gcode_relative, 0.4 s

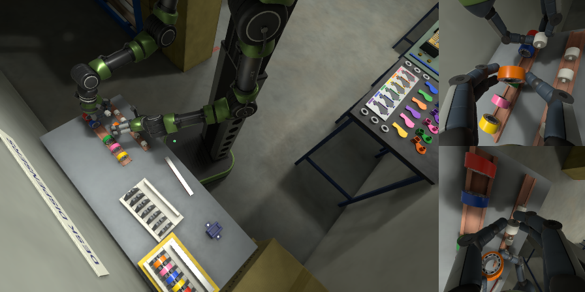R 513 -52 940, -25 -23 -94, -66 -67 34, 13, tips 0 -16 144, 12 10 145, -12 18 147. L 484 43 942, 84 -37 -40, -54 -60 -59, 41, tips 0 29 145, 12 -28 147, -12 -29 147. Base. Camera 437 651 1916, -32 -34 -89, -90 40 17

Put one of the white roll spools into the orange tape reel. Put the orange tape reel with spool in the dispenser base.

T1 G91 G1 X-1.2 Y45.8 Z15.3 A-5.8 B5.5 C3.3 S0.0
T2 G91 G1 X0.9 Y-8.1 Z8.4 A0.1 B-3.4 C3.6 S25.9
